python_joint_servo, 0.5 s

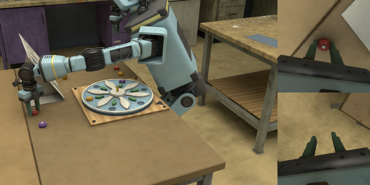R joints 115 88 -71 129 100 -103 62, 350 -410 144, 0 -1 -100, 35 94 -1, 43. L joints 121 50 -107 43 -77 81 -38, 602 555 19, -1 -1 -100, -50 -87 1, 35. Torso joints 382. Base. Camera -45 1879 835, 9 -89 -46, -99 -10 1
right.servo_j([2.015, 1.545, -1.235, 2.249, 1.741, -1.790, 1.075])
right.gripper.move(0.043)
left.servo_j([2.108, 0.866, -1.871, 0.754, -1.348, 1.408, -0.655])
left.gripper.move(0.035)
torso.move(0.382)
base.move(0.000, 0.000, 0.000)

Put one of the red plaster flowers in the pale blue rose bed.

right.servo_j([2.015, 1.546, -1.234, 2.250, 1.741, -1.790, 1.075])
left.servo_j([2.168, 0.885, -1.867, 0.783, -1.364, 1.463, -0.643])
left.gripper.move(0.030)
